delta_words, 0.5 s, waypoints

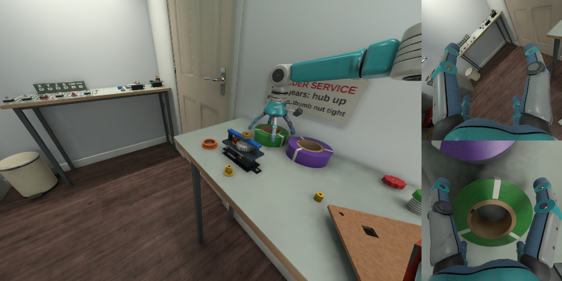R 251 262 532, 0 100 0, -96 0 27, 126, tips 0 -84 117, 84 0 116, 0 84 116, -84 0 116. L -449 -122 12, -23 35 91, 94 -16 30, 126, tips 0 73 123, 73 0 123, 0 -73 123, -73 0 123. Base. Head -32 30. Camera 1239, 0 50 87, 100 0 0

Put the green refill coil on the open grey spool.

R right 1 down 3 near 1 tipaway 0t500509504i495500503m500495503r505500503 B500500500 E501500
